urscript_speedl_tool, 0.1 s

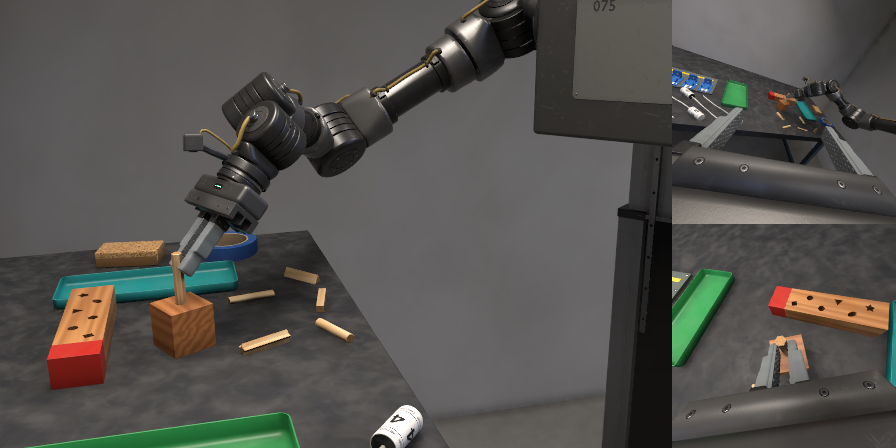R -206 306 911, -54 71 -45, -65 -1 76, 12. L 372 114 747, -98 14 14, 11 -19 98, 110. Camera 418, -1 27 96, 100 3 0

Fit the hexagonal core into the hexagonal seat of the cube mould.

speedl(in_tool([-0.019, 0.001, 0.021, 0.05, 0.01, 0.06]), a=5) # right
rq_move(255) # right
speedl(in_tool([0.000, 0.000, 0.000, 0.00, 0.00, 0.00]), a=5) # left
rq_move(0) # left
